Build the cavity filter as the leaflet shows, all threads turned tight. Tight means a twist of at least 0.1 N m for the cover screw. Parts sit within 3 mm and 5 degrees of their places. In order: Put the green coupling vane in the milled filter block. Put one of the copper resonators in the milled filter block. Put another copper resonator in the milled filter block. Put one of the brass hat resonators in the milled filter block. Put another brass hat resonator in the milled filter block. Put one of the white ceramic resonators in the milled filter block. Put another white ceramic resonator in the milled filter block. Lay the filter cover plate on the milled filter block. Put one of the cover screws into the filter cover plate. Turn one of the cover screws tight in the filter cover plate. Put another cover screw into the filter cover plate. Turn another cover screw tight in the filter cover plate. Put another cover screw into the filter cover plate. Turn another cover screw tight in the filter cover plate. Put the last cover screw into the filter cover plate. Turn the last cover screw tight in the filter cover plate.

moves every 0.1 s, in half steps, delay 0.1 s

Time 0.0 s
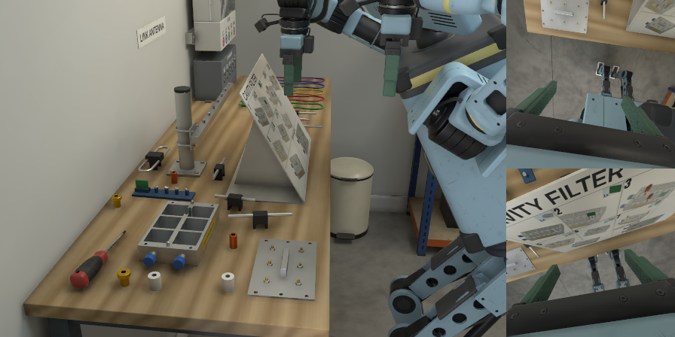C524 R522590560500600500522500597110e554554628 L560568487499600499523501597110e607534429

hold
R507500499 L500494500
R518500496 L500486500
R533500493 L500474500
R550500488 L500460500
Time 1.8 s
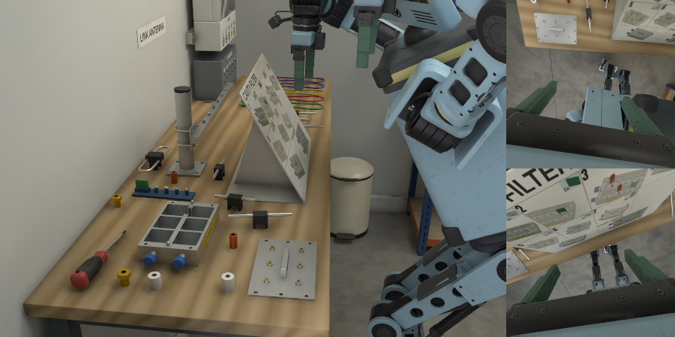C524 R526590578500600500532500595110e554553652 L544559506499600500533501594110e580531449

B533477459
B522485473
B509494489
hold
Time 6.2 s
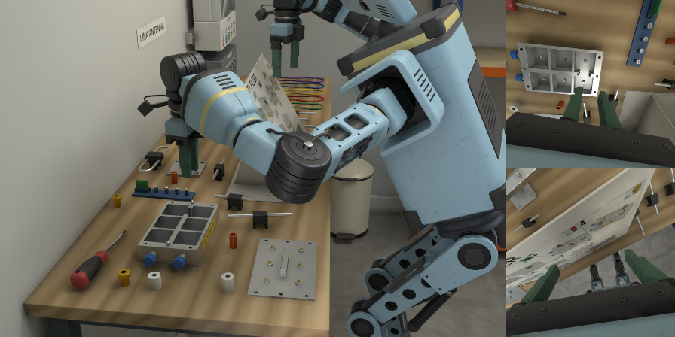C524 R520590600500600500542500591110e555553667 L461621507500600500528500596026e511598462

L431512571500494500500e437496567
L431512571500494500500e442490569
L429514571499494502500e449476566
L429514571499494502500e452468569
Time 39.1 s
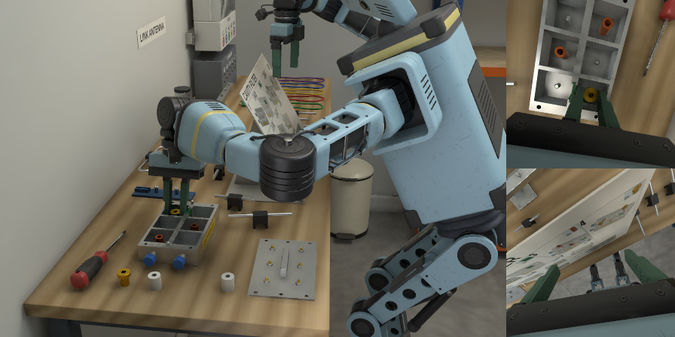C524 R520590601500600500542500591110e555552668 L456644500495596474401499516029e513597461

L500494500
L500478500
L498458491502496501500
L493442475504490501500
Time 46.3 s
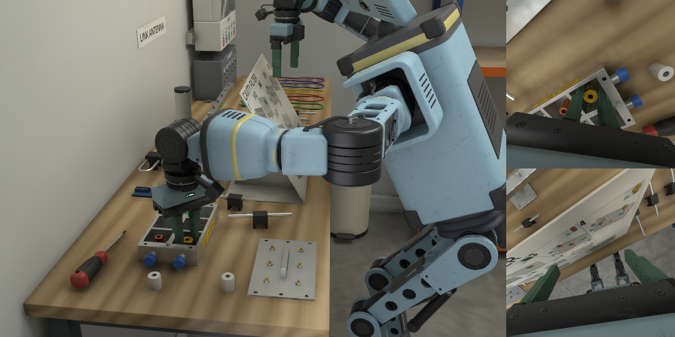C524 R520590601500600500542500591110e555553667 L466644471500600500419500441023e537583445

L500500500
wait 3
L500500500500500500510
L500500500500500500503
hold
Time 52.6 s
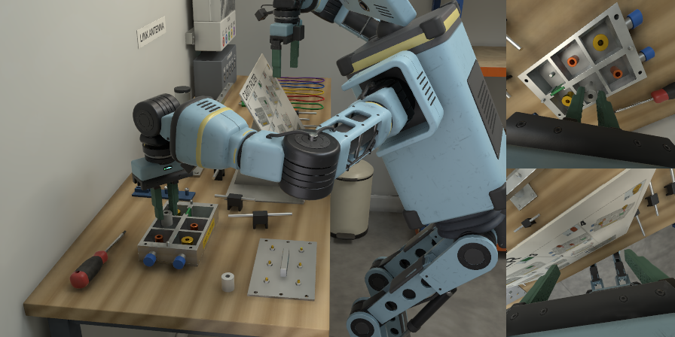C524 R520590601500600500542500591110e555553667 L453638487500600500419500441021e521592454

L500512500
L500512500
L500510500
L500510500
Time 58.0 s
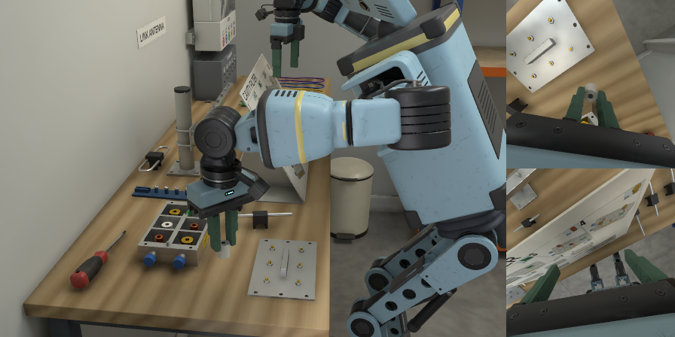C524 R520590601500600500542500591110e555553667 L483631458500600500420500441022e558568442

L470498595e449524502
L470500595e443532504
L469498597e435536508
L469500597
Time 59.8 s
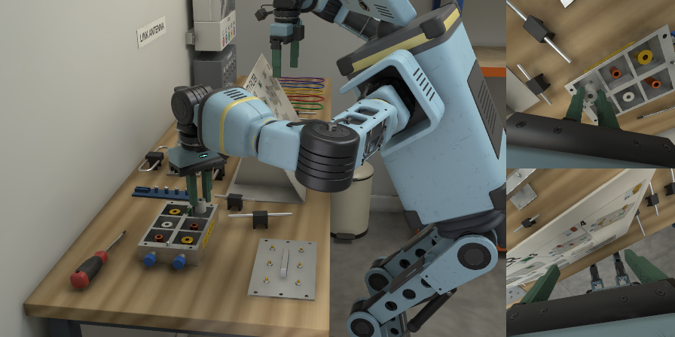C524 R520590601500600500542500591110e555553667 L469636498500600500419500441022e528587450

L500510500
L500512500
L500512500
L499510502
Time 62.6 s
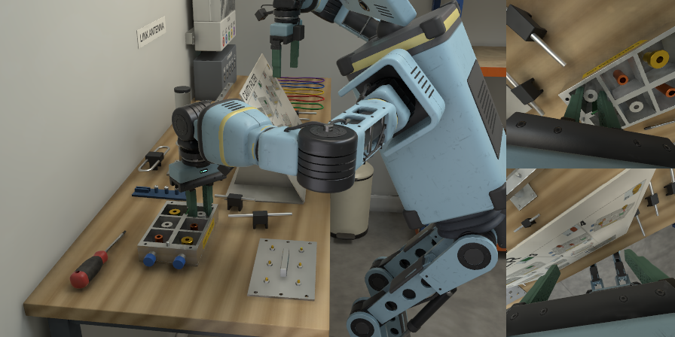C524 R520590601500600500542500591110e555553667 L469643498500600500419500441025e528588450

L509452492
L520438483500504500500
L542458464500518500500
L559488449500534500500
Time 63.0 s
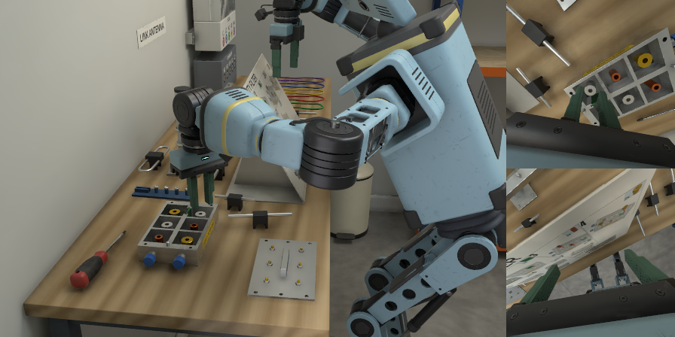C524 R520590601500600500542500591110e555553667 L472633496500600500417500444025e534582447

L570504439500540500500e595434476
L573508436500538500503e599442483
L573508436500536500500e601450490
L572508438500536500500e599460496
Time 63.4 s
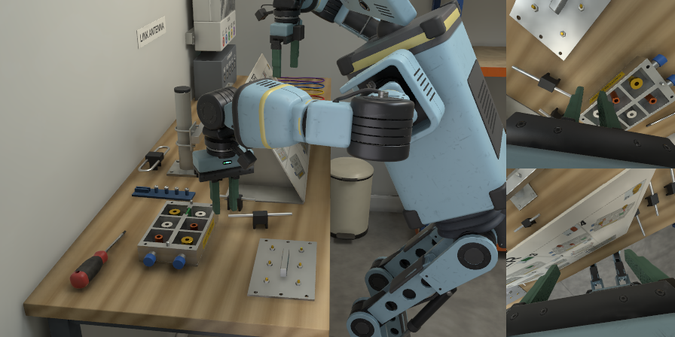C524 R520590601500600500542500591110e555553668 L487634482500600500405500469028e555568443

L573506436500536500500e598468502
L571506437500536500500e594478505
L568506439500536500500
L563506443500532500500
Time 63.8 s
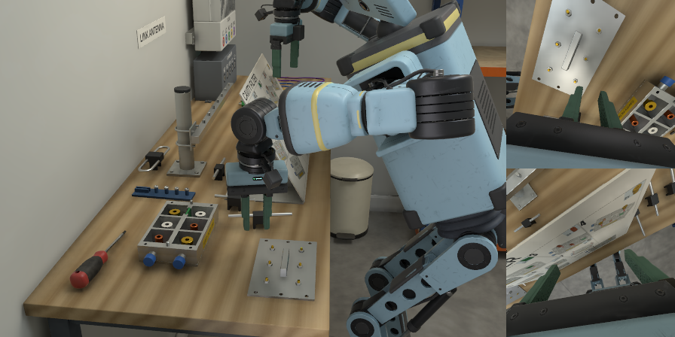C524 R520590601500600500542500591110e555553668 L505635466499600500400499499028e577563444

L548506458500524500500
L528504475500516500500
L512502487
L504500495
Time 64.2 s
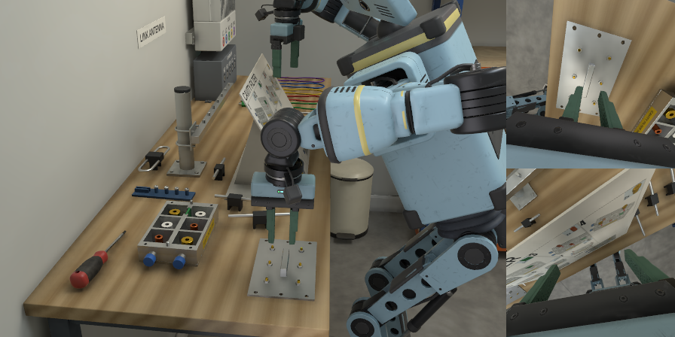C524 R520590601500600500542500591110e555553668 L513636460499600501401499512028e586562445

hold
hold
L500508500
L502520501
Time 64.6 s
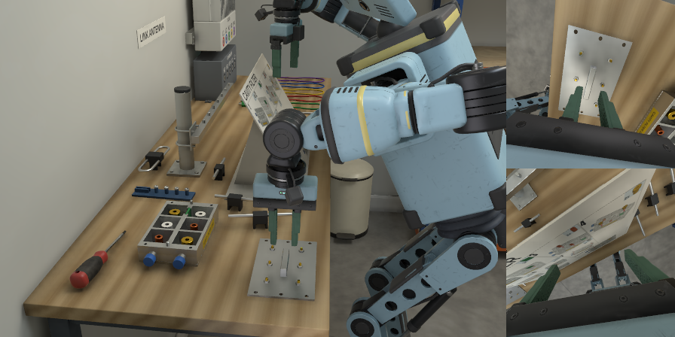C524 R520590601500600500542500591110e555553668 L513637460500600500401500512028e586562445

L502530499
L502534499500502500500e493510496
L502532501e493512494
L499526502e493508496
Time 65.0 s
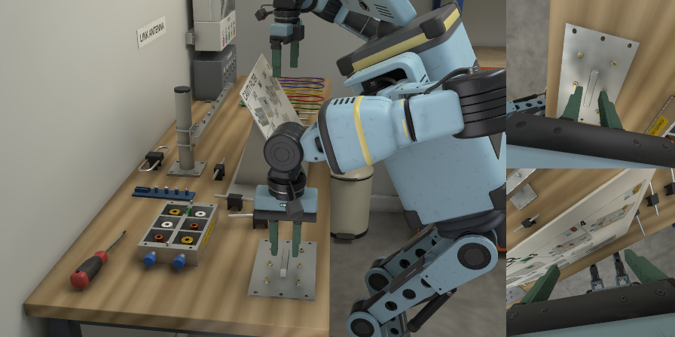C524 R520590601500600500542500591110e555553667 L513644460500600500401500513028e584564444

L500520500e494504498
L500516500e494504498
L500510500e496502499
Le498502499
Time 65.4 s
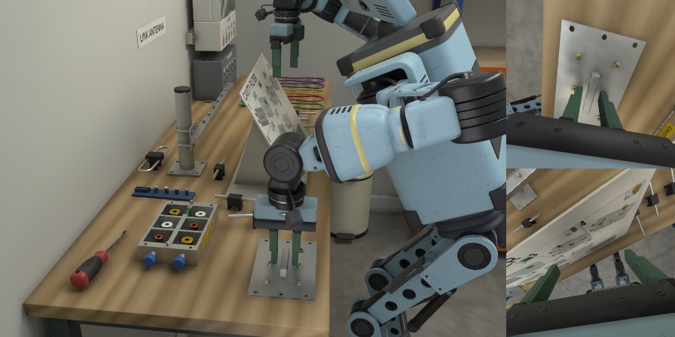C524 R520590601500600500542500591110e555553667 L513647460500600500401500513028e583565444

hold
L500498500500500500472
hold
L500500500
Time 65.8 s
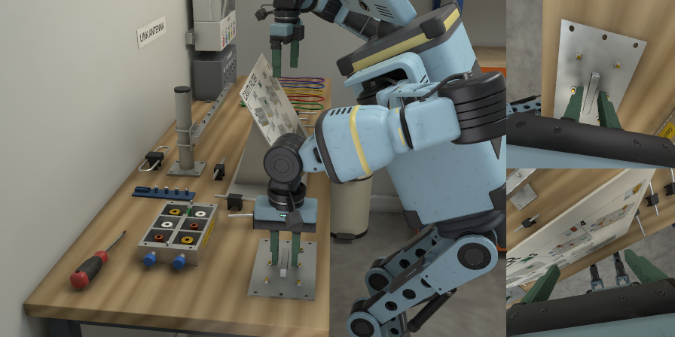C524 R520590601500600500542500591110e555553667 L513647460500600500401500513012e583565444

hold
hold
hold
L500486500
L500470500
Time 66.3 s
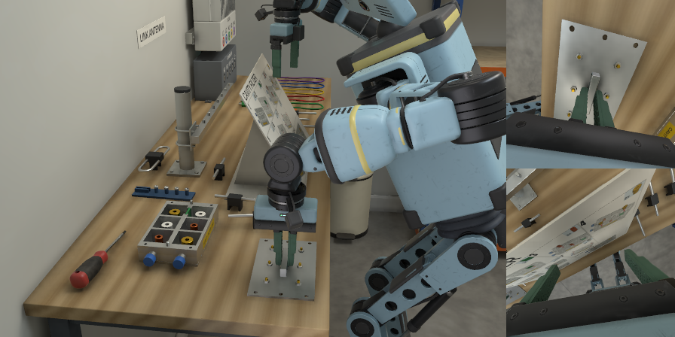C524 R520590600500600500542500591110e555553667 L513646460500600500401500513012e584565444

L495444503
L485424510
L459438526e466498494
L434464539e429510485
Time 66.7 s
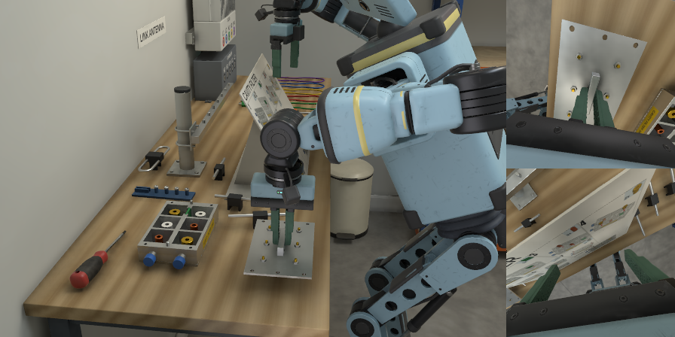C524 R520590601500600500542500591110e555553667 L509633462500600500401500513012e582563444

L419488547500502500500e408516486
L416498550e401522490
L418500553500502500500e397530495
L418500551500502500500e400538500
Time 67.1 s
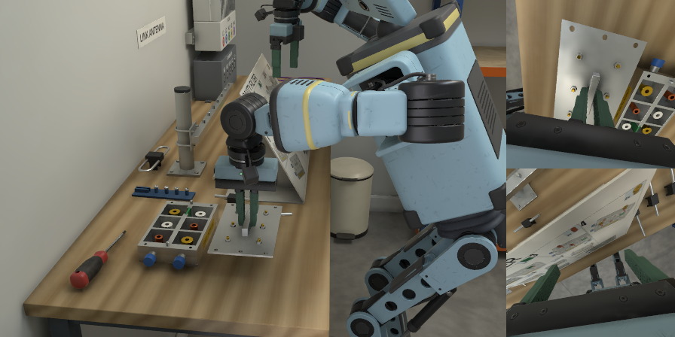C524 R520590600500600500542500591110e555553667 L491632473500600500401500514012e560567442

L421500550
L426500545499502502500
L444500534
L465498521
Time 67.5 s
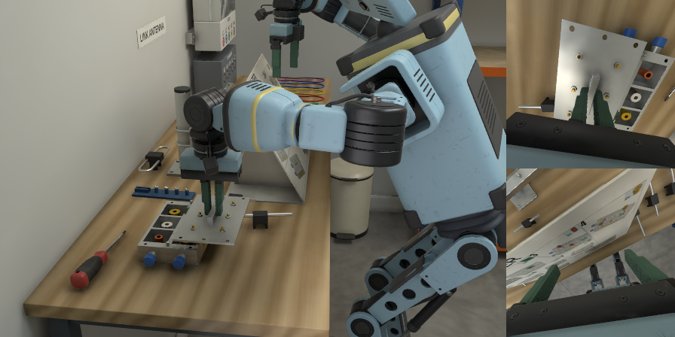C524 R520590601500600500542500591110e555553667 L475633483500600500401500515012e542577444

L485498510
L497498503
hold
hold
L485498502
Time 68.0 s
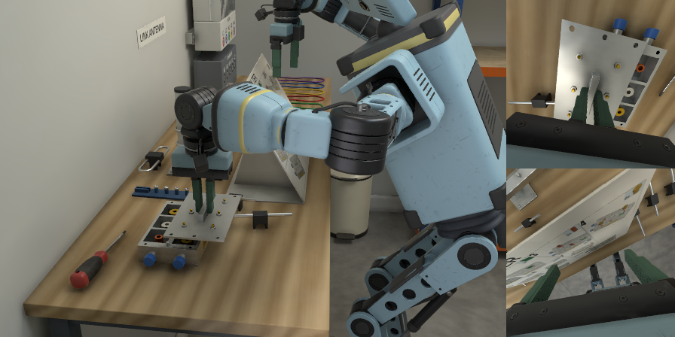C524 R520590600500600500542500591110e555553667 L473632484500600500401500515012e539578445

L465498504
L446498507
L439500509
L457508506
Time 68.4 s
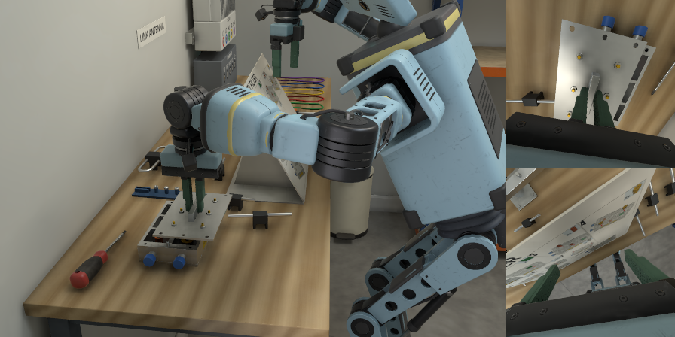C524 R520590601500600500542500591110e555553668 L463633486500600500401500515012e530586449

L479514502
L494510500
hold
L500498500
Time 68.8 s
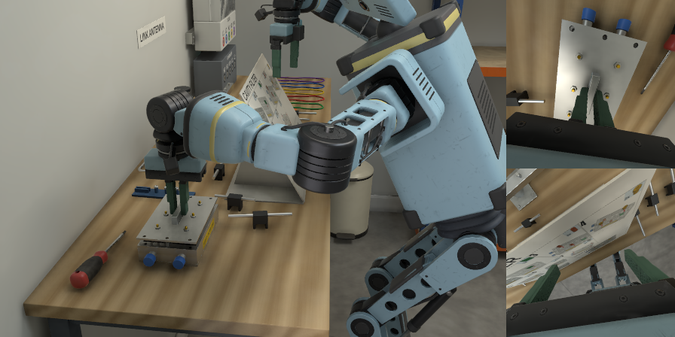C524 R520590601500600500542500591110e555553667 L460635486500600500401500515012e527588450

hold
L500498500
L500504500
L500508500
L502510501
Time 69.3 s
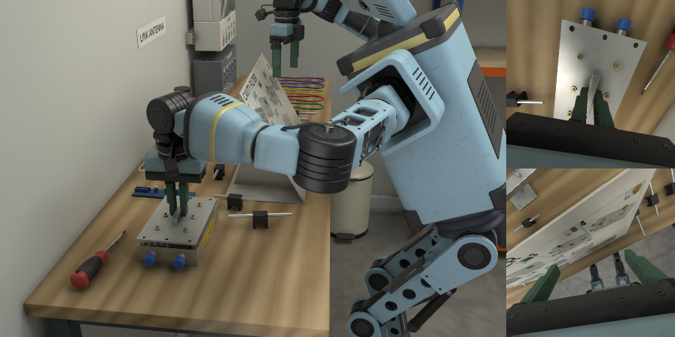C524 R520590601500600500542500591110e555553668 L460636486500600500401500515012e527588450

L500510500
L500510500
L500506500
L500502500
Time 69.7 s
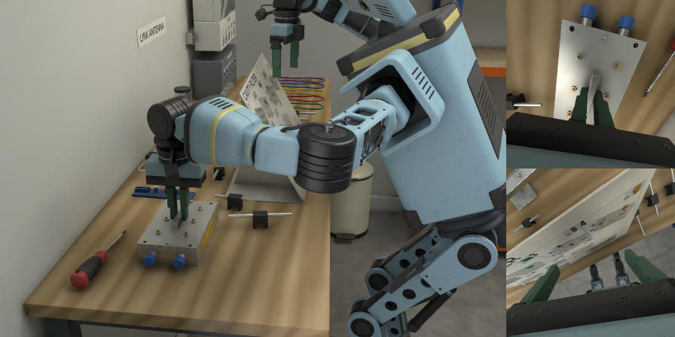C524 R520590601500600500542500591110e555553667 L460638486500600500401500515012e528588450

hold
hold
L500498500
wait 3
L500500500500500500511
hold
hold
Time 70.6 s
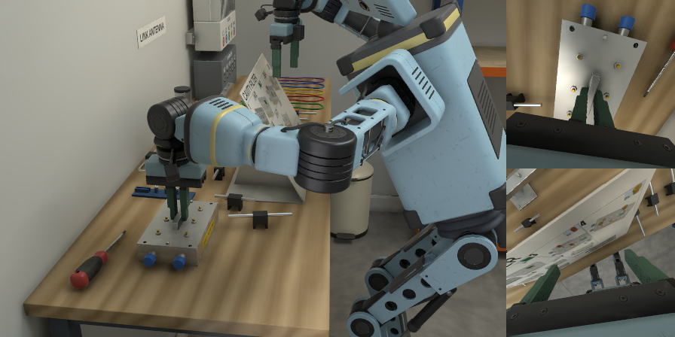C524 R520590601500600500542500591110e555553668 L460638486500600500401500515023e528588450

hold
L500498500
L500486500
L501472504500498500500
L498462520500492500500
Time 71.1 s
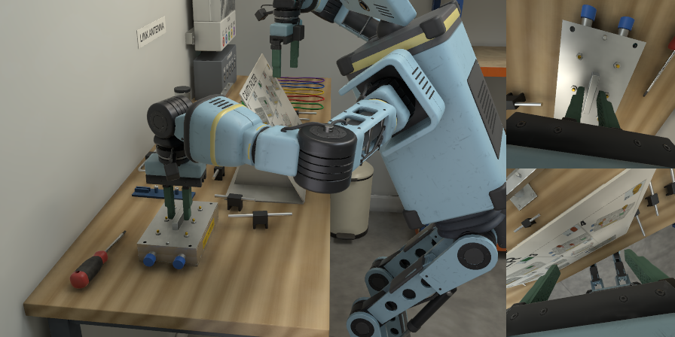C524 R520590601500600500542500591110e555553667 L460636486500600500401500515023e527588450

L498462541500478500500
L497482560501454498500
L494498576501432498500
L495508588499426498500
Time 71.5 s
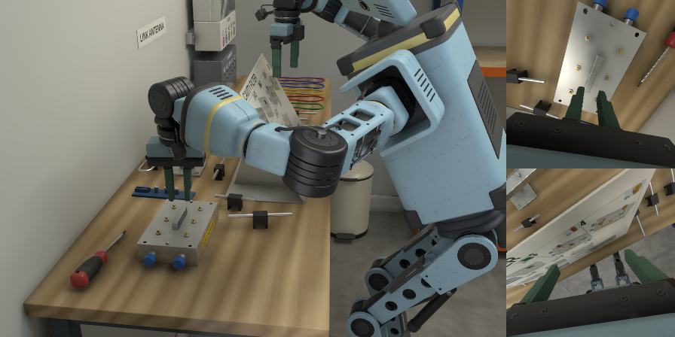C524 R520590601500600500542500591110e555553667 L459630499500600500402500482023e520593455

L495508594498424499500
L495508596500424500500
L495508594501426498500e449522554
L496508593501426498500e454508551
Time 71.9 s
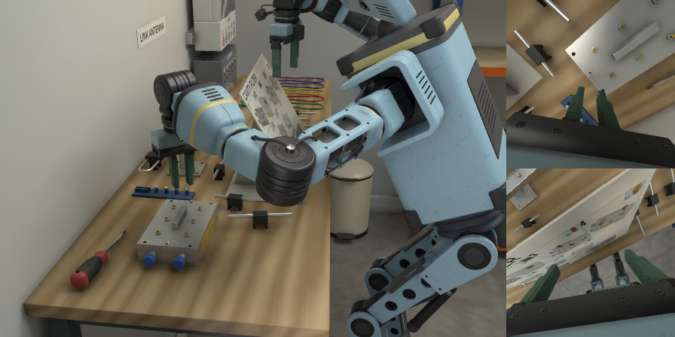C524 R520590601500600500542500591110e555553667 L458632517500600500422500438023e508601467

L495506582500434500500e459498548
L497504560500454500500e470498537
L498502535500472500500e484496520
L500502513
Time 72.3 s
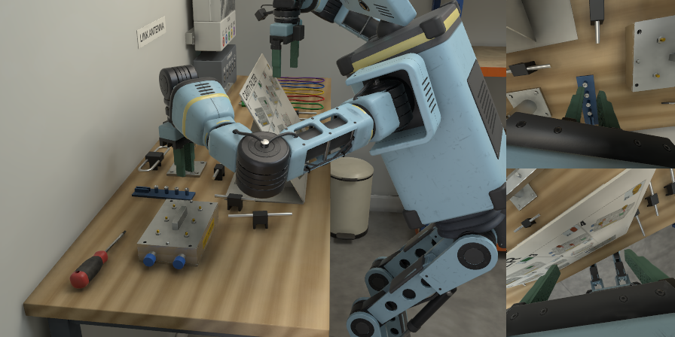C524 R520590601500600500542500591110e555553667 L458633533500600500454500411023e501601475

hold
L500500500
hold
L500502500
L500512500
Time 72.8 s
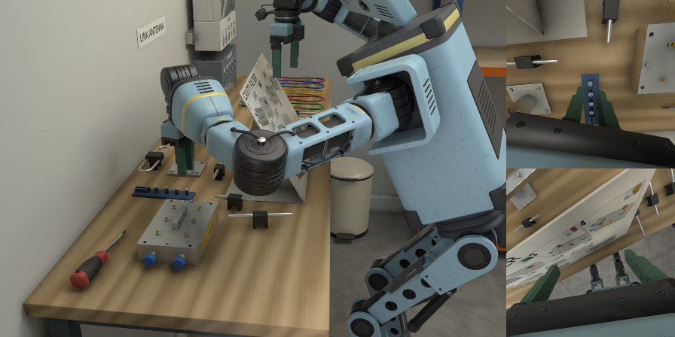C524 R520590601500600500542500591110e555553667 L458634534500600500457500410023e501601475

L498524499500498500500
L498536501
L498542501
L498536501
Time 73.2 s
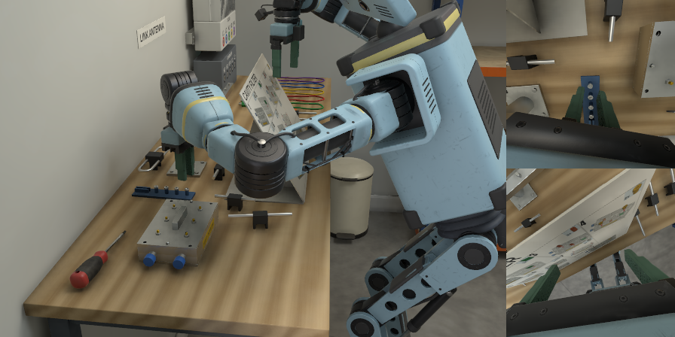C524 R520590601500600500542500591110e555553667 L457640534500600500457500410023e502603474

L500526500
L500520500
L500516500
hold
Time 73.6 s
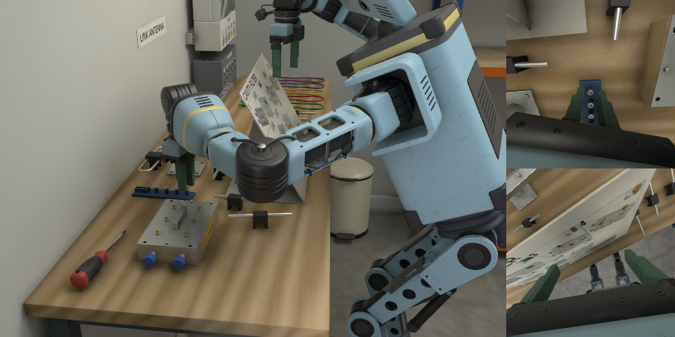C524 R520590601500600500542500591110e555553667 L457646534500600500457500410023e502604474

L500502500
L500500500500500500478
hold
hold
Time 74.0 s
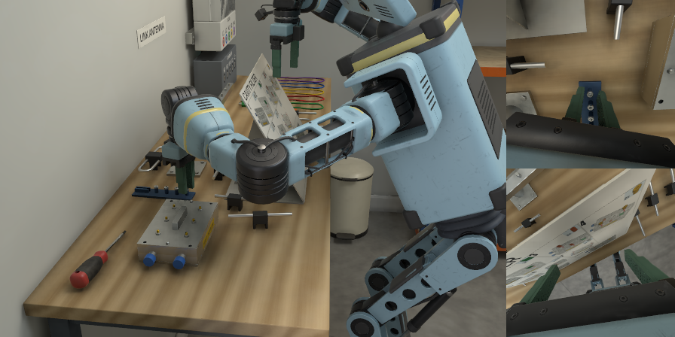C524 R520590601500600500542500591110e555553667 L457646534500600500457500410014e502604474

hold
hold
hold
L500486500
L501468498
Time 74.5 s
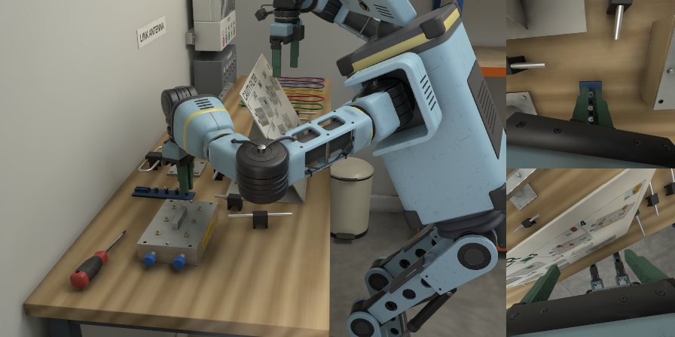C524 R520590601500600500542500591110e555553667 L457646534500600500457500410010e502604474

L500444492
L504428480500496500500
L506442458500480500500
L510472438500462500500
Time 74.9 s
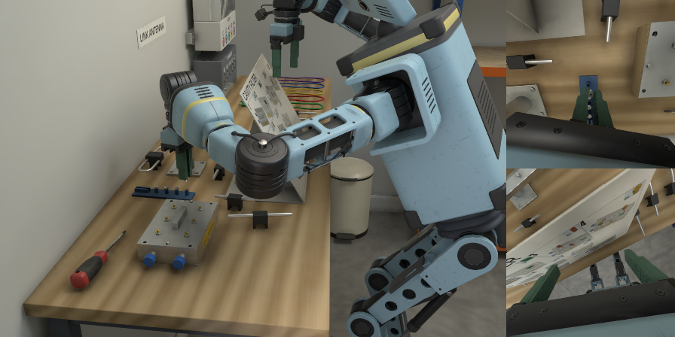C524 R520590601500600500542500591110e555553667 L457633531500600500460500408010e503600472

L514490419501450498500
L515498406499446498500
L514500404498448499500
L514502402500448500500
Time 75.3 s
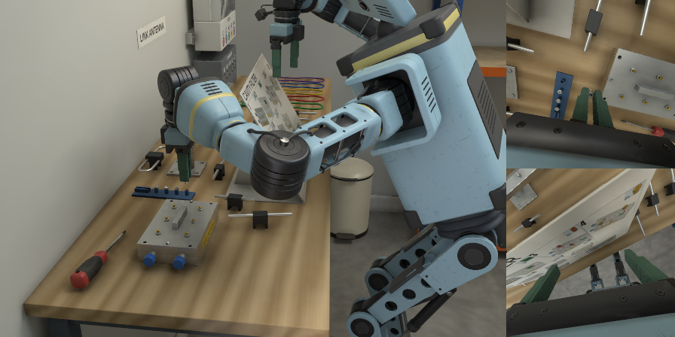C524 R520590600500600500542500591110e555553667 L461631510500600499502499400010e515595459

L514500402500446500500
L514500402500446500500
L514502402500446500500
L514502402500446500500
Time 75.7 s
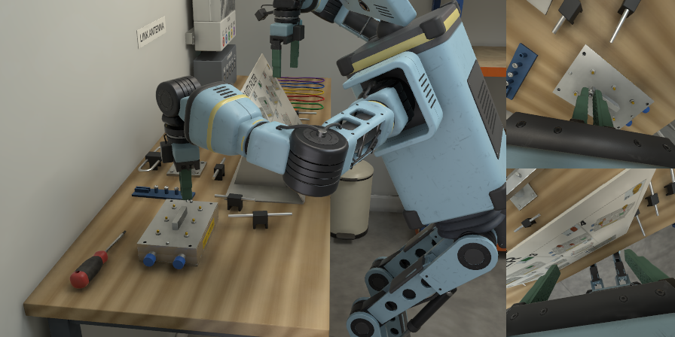C524 R520590601500600500542500591110e555553668 L464631490500600500537500407010e529586449

L514500402498446499500
L514500404498448499500e549476481
L510504422500456500500
L508510446500468500500
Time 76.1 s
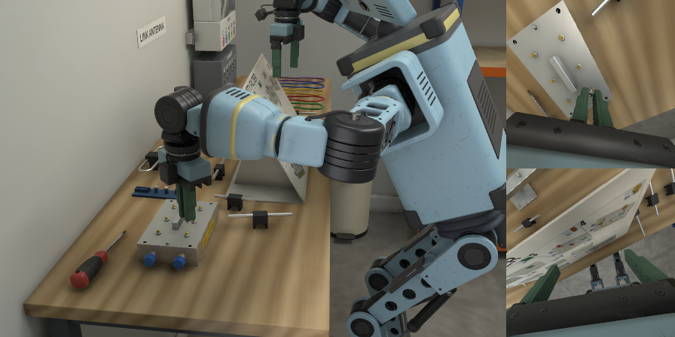C524 R520590601500600500542500591110e555553668 L467631469500600499570500429010e540581445

L505520468498482499500
L502526486
L499518496
hold
